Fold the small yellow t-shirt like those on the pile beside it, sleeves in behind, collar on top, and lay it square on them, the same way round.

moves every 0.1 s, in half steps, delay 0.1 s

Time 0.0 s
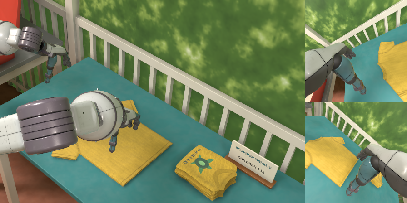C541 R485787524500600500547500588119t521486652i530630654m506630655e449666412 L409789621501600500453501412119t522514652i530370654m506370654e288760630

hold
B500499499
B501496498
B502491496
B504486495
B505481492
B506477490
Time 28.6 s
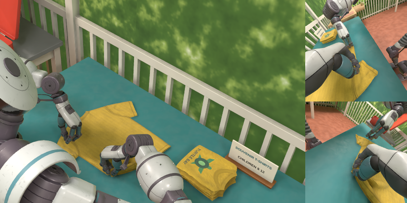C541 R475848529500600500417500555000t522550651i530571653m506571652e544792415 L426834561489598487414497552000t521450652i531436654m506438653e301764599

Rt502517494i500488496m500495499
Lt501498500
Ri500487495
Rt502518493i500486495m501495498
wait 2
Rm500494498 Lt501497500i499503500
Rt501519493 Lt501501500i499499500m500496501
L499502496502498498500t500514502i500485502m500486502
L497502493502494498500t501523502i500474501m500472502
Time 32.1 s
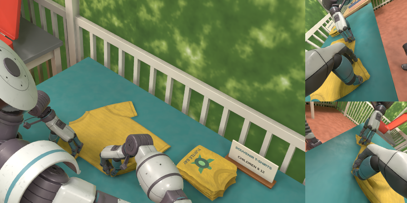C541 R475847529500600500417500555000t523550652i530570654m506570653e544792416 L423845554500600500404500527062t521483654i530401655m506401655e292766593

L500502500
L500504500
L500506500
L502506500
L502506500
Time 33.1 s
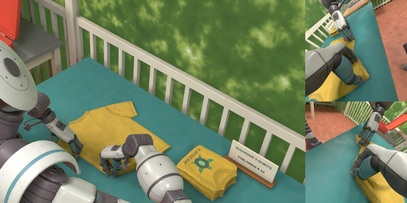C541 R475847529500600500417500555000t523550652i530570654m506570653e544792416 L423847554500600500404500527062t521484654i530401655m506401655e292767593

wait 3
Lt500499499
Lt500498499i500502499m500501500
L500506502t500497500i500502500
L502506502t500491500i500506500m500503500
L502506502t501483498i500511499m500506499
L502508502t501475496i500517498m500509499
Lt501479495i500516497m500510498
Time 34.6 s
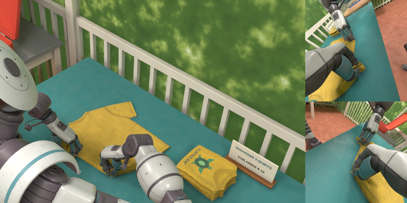C541 R475847529500600500417500555000t523550651i530570654m506570653e544792416 L424848554500600500404500527015t523455650i530423652m506416653e293768594

L501508504t500504502i500498501
Lt500502501i500499501
L501508506t500498499i500502500m500503500
Lt500495499i500503500m500503500
L501506506t500489497i500507498m500505499
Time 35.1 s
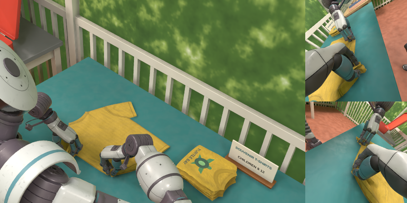C541 R475847529500600501417500555000t523550651i530570654m506570653e544792416 L425848554500600500404501527017t522459651i530423653m506419653e294768594

L501506504t501487496i499508498m500506499
L501508504t501486495i499509497m500507498
L501506504t501488496i500509498m500506499
L501506504m500505499
Lt502487495i500510497
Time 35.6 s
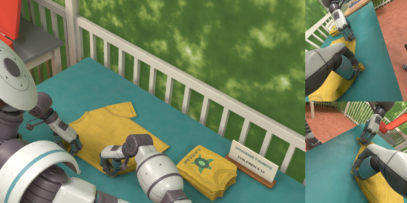C541 R475847529500600501417500555000t523550652i530570654m506570653e544792416 L425848555500600500404500527003t522450649i529428652m506426652e294769594

L501508504t502486495i499511497m500504499
L503508505
Lt502485495
L501506506t502484494i500512496m500504499
Lt502483494
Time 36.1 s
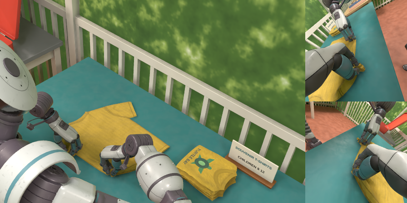C541 R475847529500600501417500555000t523550652i530570654m506570653e544792416 L426848555500600499404500527001t522451650i529429653m506429652e295769594

L501508504m501504499
Lm501504499
L500506502t502483494i499513496
Lm500504499
Lt502482493
Lt502481493i500514495m500505498
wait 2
Lt502480493
Lm500505498
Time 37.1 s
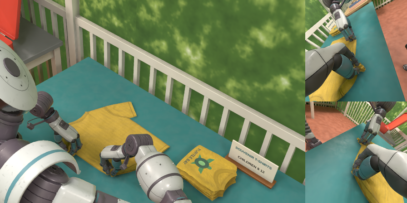C541 R475847529500600501417500555000t523550652i530570654m506570653e544792416 L426848555500600500404500527000t523451652i530430654m506431652e295769594

Li499515494
hold
R502506500498500502500 L502504502500502502500m500505498
R504500503493500503500 L503496505497504504500
R503496505491500506500 L507486507495506505500
R505490507488502508500 L506478509493508507500t502480492i499516494
R505486507488502508500 L508474510492510509500m501505498
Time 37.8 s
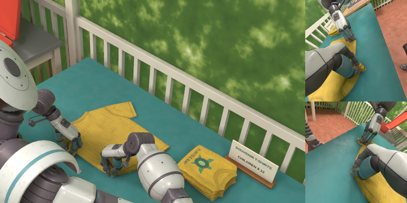C541 R475847530496600495417499555000t523550651i530570654m506570653e544792418 L427845556497600497405498530000t523450652i530429654m506432652e297768596

R507484507488502508500 L510472512490510508500
R507486507490502510500 L512472514491510506500
R508486510488504510500 L513472517491510506500
R510484512488504510500 L515472517488512508500
R512484514486504510500 L516472521488512508500
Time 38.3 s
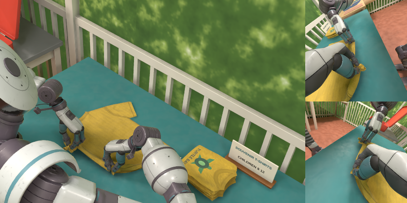C541 R477842531488598485418498558000t523550651i530570654m506569653e545791423 L430838560490599489408495539000t523451652i530429654m506433652e302767599

R514486515486502510500 L520472524488512508500t501479492
R512486514486502512500 L522472524486512508500
R512486514486502512500 L523474527486512508500i499517494e543498518
R514488515484504511500m500494498 L525476529486512508500m500505498
R515488519484504509500 L527480531486512508500
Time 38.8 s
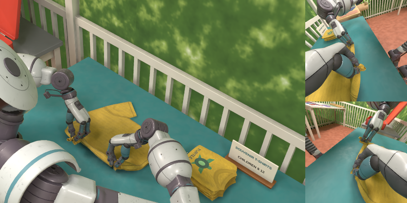C541 R479839534479594475420498559000t523550651i530570654m506569653e545792428 L434832565483597480413495549000t523450652i531429655m506433652e310767603

R517490519484504511500 L529482532484512507500
R517490519486504512500 L528484534484514507500t501478491i498517493m500505498
R517494519486502512500 L530488534486514508500
R517496519484502511500e498498534 L530492534486512508500
R517498519484502511500e498498534 L530496534484512507500i500518493
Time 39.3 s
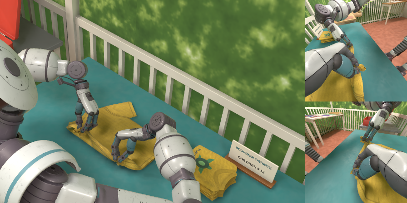C541 R483836539469587463421498562000t523550652i530570654m506569653e544792435 L441827573475592470419497559000t522451652i529429655m506434653e322770607

R516500521484504509500 L530502534485512505500
R515504519484504509500 L530506534485512505500
R515504519484502511500 L528508534485512505500e560512507
R515508517484502511500 L527512531485512505500
R513510517484502509500 L525516529485512505500
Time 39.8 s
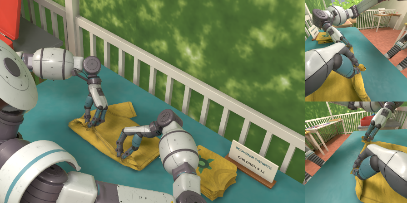C541 R487836544459577451423500564000t523550652i530570654m506569653e542793446 L449828582466585460426503568000t523451652i529429655m506434653e340774609

R512512514484502509500 L523518527485512505500
R512510514486502510500 L522520526485510503500
R512512512486502510500 L520522524485510503500
R510514512486502510500 L519524520485510503500
R508516512486502508500 L517524517487510504500
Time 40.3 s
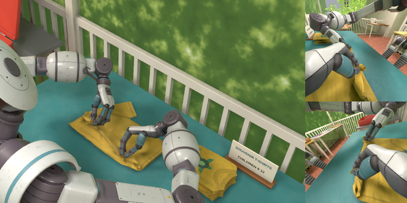C541 R490838547451566442424501565000t523550652i530570654m506568653e539796453 L454833588459577452433510573000t523451652i529429655m506434652e355781608

R508516510486502508500 L513526517487508504500
R507514507486502508500 L512526514487508502500
R505516505486502508500e492504521 L510526512487508502500e545514490
R505514505489500506500 L508524510489508502500e544512492
R503514505491500506500 L508524510489508502500e541512489
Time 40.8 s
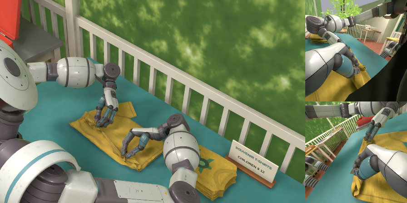C541 R491841549446556437425504566000t523550652i530570654m506568653e537798457 L456838591455571446437517576000t523451652i529429655m506434652e364785606

R502514502491500506500 L505524507489506502500
R504510503493502505500 L504518503491504502500
R502504502496500501500 L502508500
hold
R498500500
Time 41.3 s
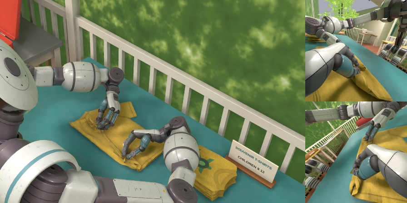C541 R492843549444550433425505566000t523550652i530570654m506568653e535799461 L457842592452567443439522577000t523451652i529429655m506434652e372788604

hold
hold
L500500502
L499500504
hold
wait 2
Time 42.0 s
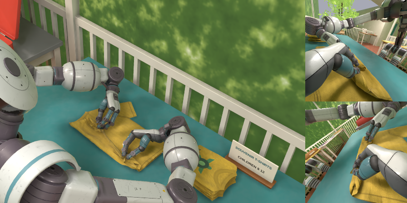C541 R491843549445550433425505566000t523550652i530570654m506568653e535799461 L457842593452567443439521577000t523451652i529429655m506434652e372788604

R498496498 L495492495502500500500
R497490495 L490482488502498502500
R493486493502500502500 L486472485504496503500
R492484490 L487470483504496503500
R492484490 L485468483504496503500
R494484491 L485468481501496504500
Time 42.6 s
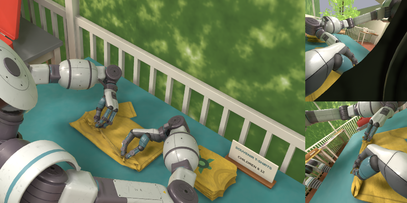C541 R490841548444550434425504566000t523550652i530570654m506568653e536799459 L455838590452567444438518576000t523451652i529429655m506434652e366786606

R492486488500500502500 L481468480501494504500e461478511
R490486488502500502500 L482468478503494505500e462480509
R488486488 L480470478503494505500e460484507
R488488488502498502500 L480474476503494505500e462488505
R488494486 L480480478503494505500
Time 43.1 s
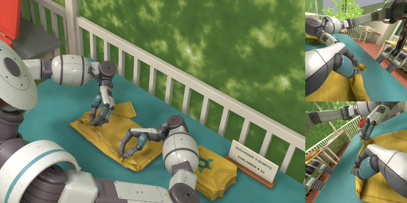C541 R488837545444550434425503566000t523550652i530570654m506568653e537798455 L450830585452567444434514574000t523451652i529429655m506434652e357782608

R488496486 L480484476503494505500
R488496486 L480486476503494505500
R488498486502500502500 L480488476503494505500
R488500486 L480490478503494505500
R488502486 L480492478503492505500
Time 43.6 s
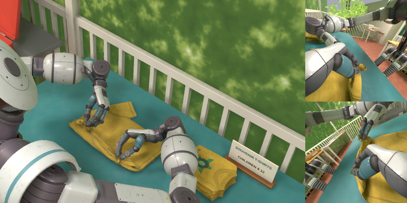C541 R485836541444550434424501565000t523550652i530570654m506568653e538799452 L445825578452567444430508571000t523451652i529429655m506434652e347779608

R488500486e505496487 L481494480503494505500
R486500485 L481496480503494505500
R488500486 L483496481503494505500
R488502488 L485498483503494505500e477488502
R492500490 L486498485503496505500
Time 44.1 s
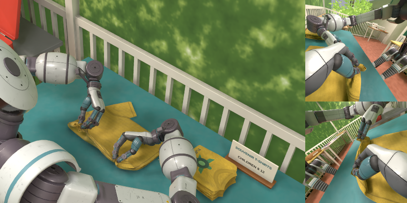C541 R481836537444550434424501565000t523550652i530570654m506568653e539800447 L440824573452567444425503566000t523451652i529429655m506434652e339776608

R492500490502498502500 L488498488
L493498493502498502500
R498500498500500500500
hold
hold
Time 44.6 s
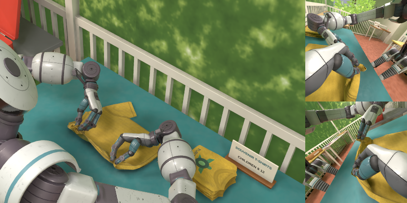C541 R480836536444550434424500565000t523550652i530570654m506568653e539800446 L438823570452567444424500565000t523451652i529429655m506434653e337775608

hold
R502500502498500502500 L505504505496500501500
R505502505 L508506510493500503500
R507504507497500504500 L512510514491502506500
R507504507497500504500 L513512517491502506500
R507504507495500503500 L515514517488502508500
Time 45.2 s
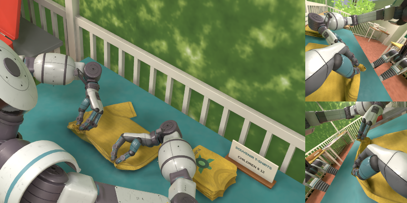C541 R481836537443548434424500565000t523550652i530570654m506568653e538800447 L440824572450564441424501565000t523451652i529429655m506434653e339777608

R507504507495500503500 L515514517488500508500
R506504509495498503500 L517516517486502508500
R508506510495498503500 L517516519486502508500
R510506510495500503500 L516518521486502510500e542514496
R510506510495500503500 L516518521486502510500e542514496
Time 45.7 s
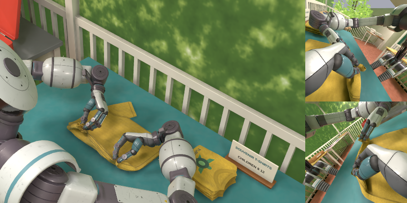C541 R483837539442544431424500565000t523550652i530570654m506568653e537801451 L443828576445553435425503566000t523451652i529429655m506434652e348782607

R508506510495500503500 L517520519486502510500e544516494
R508508512495500503500 L517520517486502510500
R510506512495500503500 L517520519489502506500
R508506510495500503500 L517520519491502504500
R506508509495498503500 L515520519
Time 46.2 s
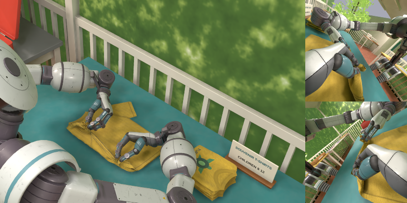C541 R485839542440539430424500565000t523550652i530570654m506568653e535802455 L447832581441540430425506566000t523451652i529429655m506434652e359786606

R508508510495500503500 L515518517495500503500
R508508510497500504500 L515520515495500503500
R509506508497500504500 L514520515495502503500
R506506509 L514518515496502501500
R506508509496500501500 L512516514496502501500
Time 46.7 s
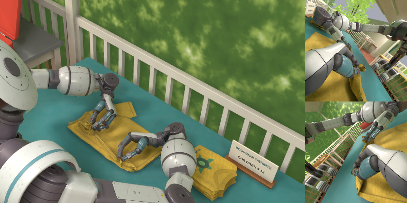C541 R487840544439535429424500565000t523550652i530570654m506568653e533804459 L451837586440535428425507566000t523450652i529429655m506434652e368790604

R507508507496500501500e497496516 L512516512496500501500
R507508505 L510516512
R507504505498500502500 L508516510498502502500
R503504505 L507512507498502502500
L505508505
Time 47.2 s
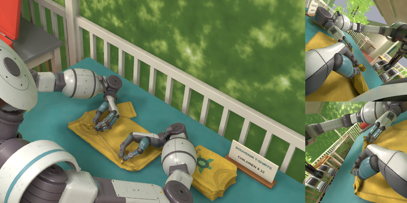C541 R489842546439531428424501565000t523550652i530570654m506568653e532803462 L454841589439532428426508567000t523450652i529429655m506434653e376793601

R502502502
hold
R500500500500500502500
hold
hold
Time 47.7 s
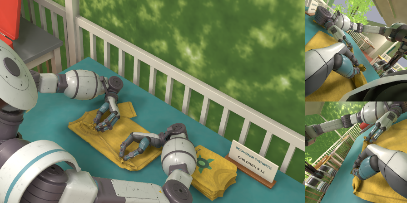C541 R489842546438531428424500565000t523550652i530570654m506568653e531804463 L454842590439531428426508567000t523450652i529429655m506434653e377793601

hold
L500500500498500500500
Rt501513495i500490496m500498498 Lt501485494i500513495m500501499
Rt499500499i500499499m500504500 Lt499498499i500504498m500496501
Rt499491502i500505501m500508502 Lt499507501i500497500m500492502
Rt499489502i500506501m500507502 Lt499509501i500496500m500492502
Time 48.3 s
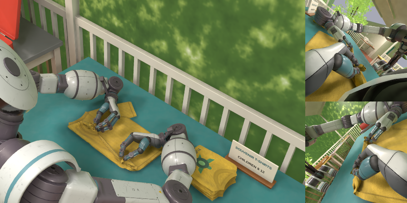C541 R489842546438531428424500565000t523550652i530571654m506570653e531804463 L454842590439531427426509566000t523451652i530429655m506432653e377794600

Rt499490502 Lt499508501m500495501
Rt500496500 Lt499504500
Lt500501500
Rt500501500 Lt500499500
R502500502 L502500502m500501500
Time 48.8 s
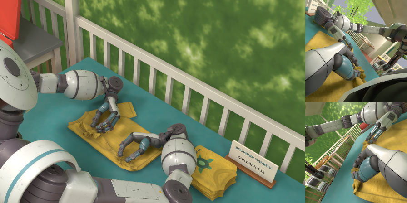C541 R489842546438531428424500565017t522539653i530577655m506576655e531804463 L454842590439531427426509566015t521460653i530425655m506425655e377794600

R504500503t500498500i500501500m500502500 L503500505t500500501m500499500
R507500505503500496500t500498500 L508500510504500499500t500501500m500499500
R511500506507498495500t500499500m500501500 L512500514509500496500i500499500m500498500e511484506
R513498508507498493500t500498500i500503500m500502500 L513498517511498494500t500501500e511480508
R513500506507500493500t500499500i500502500m500501500 L514498515511498494500t500501500i500498500e509484508
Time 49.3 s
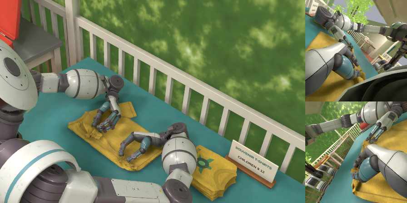C541 R490842547439533428424500565020t521538653i530578655m506578655e532803464 L456842591439534428426508567015t521460653i530425655m506424655e379792601

R513498506507500493500t500496500i500504500m500504500 L514500515509498494500t500502500m500499500
R513500506507500493500t500499500i500501500m500501500 L514500515509500494500
R513498508507500493500t500496500i500504500m500504500 L514498515511500494500t500502500i500498500m500498500
R513500508507500493500t500499500i500501500m500501500 L514498515511500494500m500499500
R513500506509500494500t500496500i500504500m500504500 L514500515511498496500t500502500i500498500m500498500
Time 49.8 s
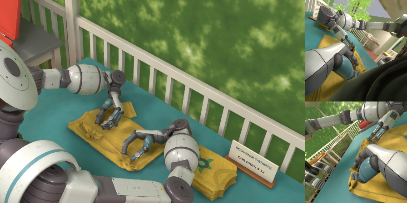C541 R494842549442542431424500564028t521534653i530582655m506582655e533800465 L460842596442544432426506567020t521462653i530422655m506422655e381788602

R513498506509500494500t500499500i499501500m500501500 L514500515509498496500
R513498506507500493500t500496500i499504500m500504500 L514498515509498494500t500502500i500498500m500498500
R511498508507500493500t500499500i500501500m500501500 L512498514512498492500i500499500
R515490509510500490500t500496500i500503500m500504500 L512488514514500490500t501504500i500496500m500496500
R518480512515500486500t501499500i500501500m500501500 L510480512514500488500t501501500i500499500m500499500
